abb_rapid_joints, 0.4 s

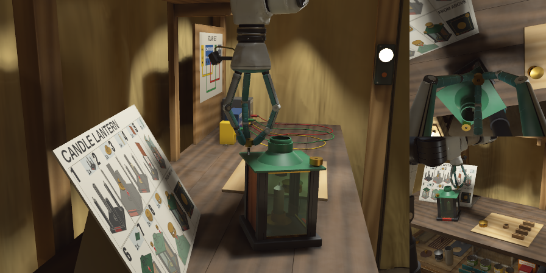R joints 93 11 -108 84 94 -73 -155, 607 50 199, 1 0 -100, -68 -73 0, 19, tips 0 -15 198, 14 9 199, -13 8 199. Torso joints 494. Camera 513 933 402, 21 -95 -22, -98 -21 0
MoveAbsJ [92.7,10.7,-107.7,84.1,93.9,-73.1,-154.7], vmax, fine, tool0;
g_MoveTo 18.9;
Set_thumb [0.0,-15.3,198.0];
Set_index [14.5,8.8,198.9];
Set_middle [-12.9,8.3,198.6];
Set_torso [494.1];

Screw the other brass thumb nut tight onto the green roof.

MoveAbsJ [91.5,10.7,-107.4,83.6,93.2,-72.9,-164.3], vmax, fine, tool0;
g_MoveTo 4.1;
Set_thumb [0.0,-5.3,195.0];
Set_index [-3.5,-0.4,191.8];
Set_middle [4.7,1.8,191.8];
